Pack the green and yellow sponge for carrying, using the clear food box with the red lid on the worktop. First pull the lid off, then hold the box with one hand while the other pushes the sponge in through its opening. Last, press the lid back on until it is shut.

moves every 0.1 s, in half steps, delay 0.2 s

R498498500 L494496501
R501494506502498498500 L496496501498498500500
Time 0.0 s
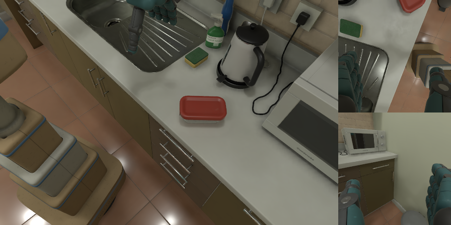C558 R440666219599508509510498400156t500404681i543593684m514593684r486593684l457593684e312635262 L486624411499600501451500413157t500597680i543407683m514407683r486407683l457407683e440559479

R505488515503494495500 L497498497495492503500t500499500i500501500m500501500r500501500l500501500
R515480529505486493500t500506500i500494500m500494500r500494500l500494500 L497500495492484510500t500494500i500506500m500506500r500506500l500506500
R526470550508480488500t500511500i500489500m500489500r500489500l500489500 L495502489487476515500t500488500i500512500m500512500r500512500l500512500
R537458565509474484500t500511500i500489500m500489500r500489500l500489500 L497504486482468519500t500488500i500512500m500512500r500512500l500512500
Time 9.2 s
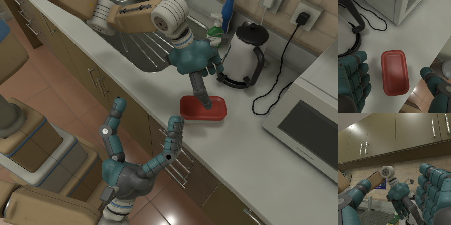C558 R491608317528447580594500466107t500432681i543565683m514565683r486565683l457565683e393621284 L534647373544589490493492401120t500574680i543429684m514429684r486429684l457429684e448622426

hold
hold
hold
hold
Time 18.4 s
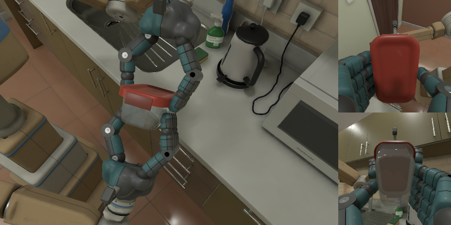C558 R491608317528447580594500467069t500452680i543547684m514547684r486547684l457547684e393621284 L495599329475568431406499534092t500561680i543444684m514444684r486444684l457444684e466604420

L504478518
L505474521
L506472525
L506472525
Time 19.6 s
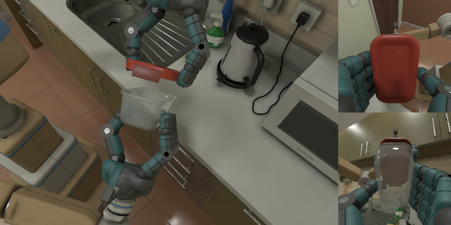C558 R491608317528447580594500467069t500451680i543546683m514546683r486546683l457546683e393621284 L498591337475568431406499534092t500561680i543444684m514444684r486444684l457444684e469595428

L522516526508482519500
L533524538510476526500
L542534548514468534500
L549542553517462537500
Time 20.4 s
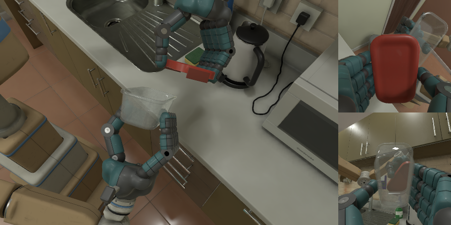C558 R491608317528447580594500467069t500451680i543546683m514546683r486546683l457546683e393621284 L513604353475570433409460492092t500561680i543444684m514444684r486444684l457444684e467594435

L523596519531460520500
L515602513535460517500
L510600510536462514500
L512598508538460514500
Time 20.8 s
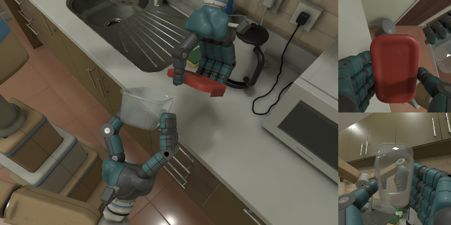C558 R491608317528447580594500467069t500451680i543546683m514546683r486546683l457546683e393621284 L521625360481580443425450455092t500561680i543444684m514444684r486444684l457444684e465599433

L514592509539458510500
L517588513538456506500
L522586517537454500500
L525588521536454498500
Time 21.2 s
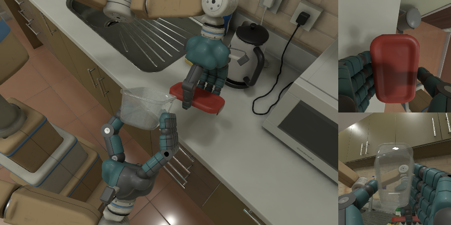C558 R491608317528447580594500467069t500451680i543546683m514546683r486546683l457546683e393621284 L525650363488593466453464419092t500561680i543444684m514444684r486444684l457444684e462609421

L524586523534454496500
L521582522532456495500
L517574519525466494500
L511564512519476494500
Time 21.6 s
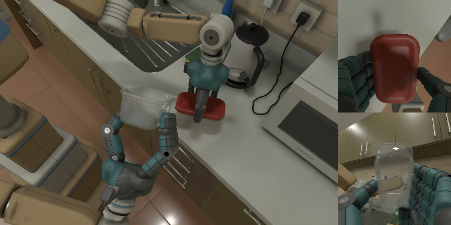C558 R491608317528447580594500467069t500451680i543546683m514546683r486546683l457546683e393621284 L531670369496599488485488402092t500561680i543444684m514444684r486444684l457444684e459615411

L504548507513486493500
L498534502507494494500
L498522500502498498500
L498512498
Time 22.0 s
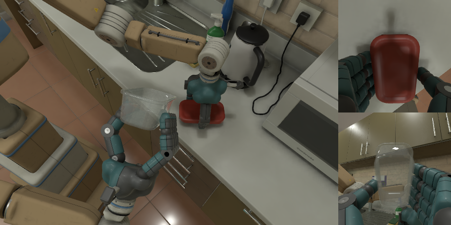C558 R491608317528447580594500467069t500451680i543546683m514546683r486546683l457546683e393621284 L533683372500600499497499400092t500561680i543444684m514444684r486444684l457444684e457617406

L498502498
hold
hold
Lt500488500i500505500m500505500r500505500l500505500
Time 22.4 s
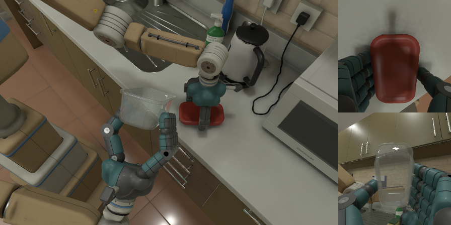C558 R490608317528447580594500467069t500451680i543546683m514546683r486546683l457546683e393621284 L533685372500600499498499400092t500561680i543444684m514444684r486444684l457444684e457617405

Lt500501500i500501500m500501500r500501500l500501500
Li500499500m500499500r500499500l500499500
Lt500501500i500498500m500498500r500498500l500498500
Lt500501500i500497500m500497500r500497500l500497500
Lt500502500i500496500m500496500r500496500l500496500
L496500501t500506500i500491500m500492500r500492500l500491500
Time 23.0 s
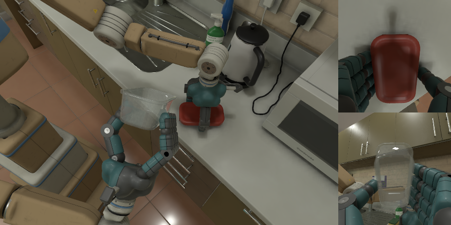C558 R490608317528447580594500467069t500451680i543546683m514546683r486546683l457546683e393621284 L533685372499600499498499400096t500564680i543442684m514442684r486442684l457442684e457617404

Li500493500r500493500l500490500
Lt500504501l500491500
hold
L496496501t500500501l500494499
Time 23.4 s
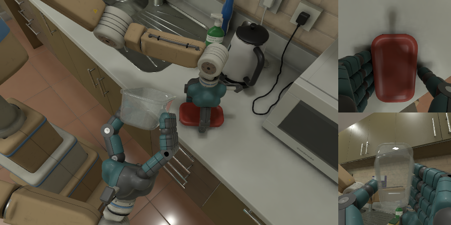C558 R491608317528447580594500467069t500451680i543546683m514546683r486546683l457546683e393621284 L533685371499600499498499400107t500569680i543435684m514435684r486435684l457436684e457617404

L494488501t500499500
L495474503500502498500
L495458507500506498500l500499500
L496452517501516496500l500501500
L493452532505528495500
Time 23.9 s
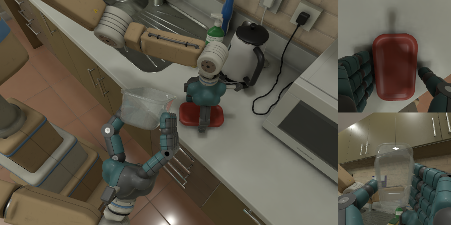C558 R491608317528447580594500467069t500451680i543546683m514546683r486546683l457546683e393621284 L533683372500600499498499400109t500569681i543434684m514434684r486434684l457434684e457617406

L491458549508540492500t500496500i500505500m500505500r500505500l500505500
L490468566510552490500t500490500i500511500m500511500r500511500l500511500
L489474576514562489500t500489500i500512500m500512500r500512500l500512500
L489476578516564488500t500500499i500499500m500499500r500499500l500499500
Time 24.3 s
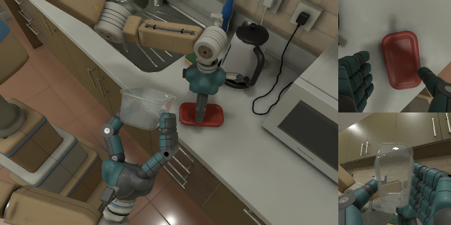C558 R490608317528447580594500467069t500451680i543546683m514546683r486546683l457546683e393621284 L532672381506600503472504404105t500567681i543436684m514436684r486436684l457436684e454619417

L487480577518562490500t500494500i500502500m500502500r500502500l500502500
L486482575520562489500t500498500i500502500m500502500r500502500l500502500
L486484575522562489500t500495500i500505500m500505500r500505500l500505500
L484484575523562491500t500499500i500500499m500500499r500500499l500500499
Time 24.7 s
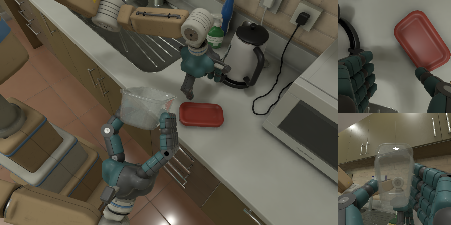C558 R490608317528447580594500467069t500451680i543546683m514546683r486546683l457546683e393621284 L530668398517598509431518430092t500560680i543442684m514442684r486442684l457442684e447620433

L484488575525560492500t500490500i500503500m500503500r500503500l500503500
L485490577527560492500t500498500i500502500m500502500r500502500l500502500
L485492577529560493500t500495500i500503500m500503500r500503500l500503500
L486492575529558493500t500501500
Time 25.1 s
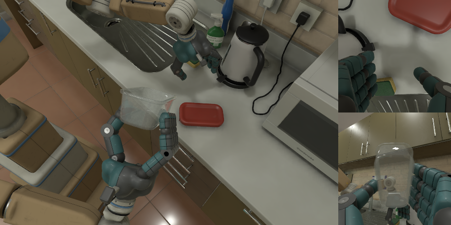C558 R490608317528447580594500467069t500451680i543546683m514546683r486546683l457546683e393621284 L528666413528595514410531469087t500557681i543445683m514445683r486445683l457445683e441618446

L490494574532558495500i500501500m500501500r500501500l500501500
L492496574534558494500
L493496569532554495500
L493496561528546496500
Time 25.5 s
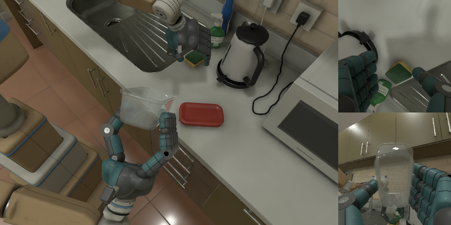C558 R490608317528447580594500467069t500451680i543546683m514546683r486546683l457546683e393620284 L526665430539590519409536520082t500555681i543447683m514447683r486447683l457447683e432611463

L494496546522536497500
L494496530514524499500
L495494515508512500500
L497494505504504499500
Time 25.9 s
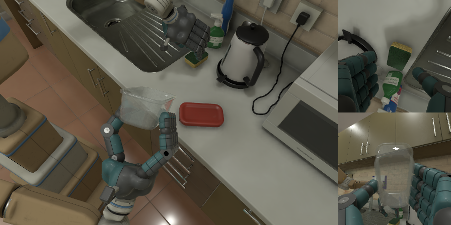C558 R490608317528447580594500467069t500451680i543546683m514546683r486546683l457546683e394620284 L525665444549584521426529560082t500555681i543448683m514448683r486448683l457448683e424601475

hold
hold
L496496501
L496500501
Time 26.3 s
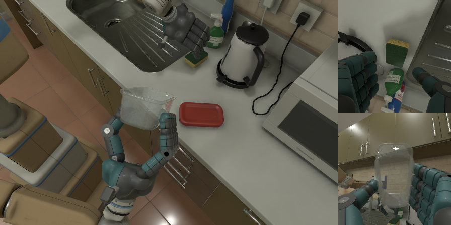C558 R490608317528447580594500467069t500451680i543546683m514546683r486546683l457546683e394620284 L525665445550584521428527564082t500555681i543448683m514448683r486448683l457448683e424600476

L498508502
L505520503
L512534506500502500500
L514544507
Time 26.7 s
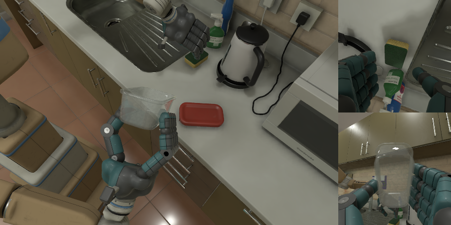C558 R490608317528447580594500467069t500451680i543546683m514546683r486546683l457546683e393620284 L526667445550584521428527564082t500555681i543448683m514448683r486448683l457448683e423601475

L516548509
L516542509
L516532507
L511522504
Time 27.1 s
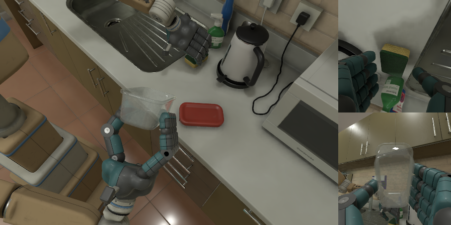C558 R491608317528447580594500467069t500451680i543546683m514546683r486546683l457546683e393620284 L530678448550584520428527564082t500555681i543448683m514448683r486448683l457448683e423611468

L507512503
L503506503500502498500t500497500i500503500m500503500r500503500l500503500
L503506503t500491500i500508500m500508500r500508500l500508500
Lt500488500i500512500m500512500r500512500l500512500
